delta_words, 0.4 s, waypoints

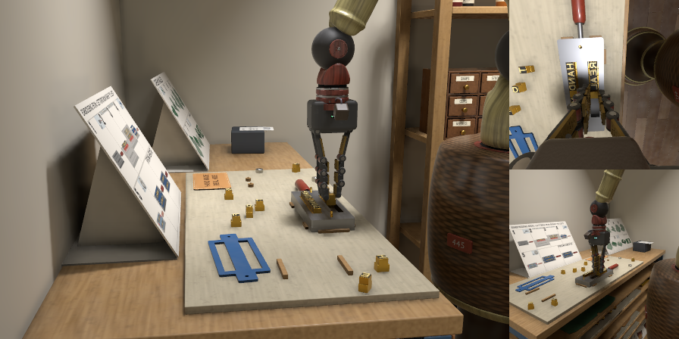R 152 288 1084, 0 100 -1, 99 0 12, 14. Base. Camera 1197, 0 22 97, 100 1 0

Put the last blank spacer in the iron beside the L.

R down 6 tipaway 0 close 4 B500500500
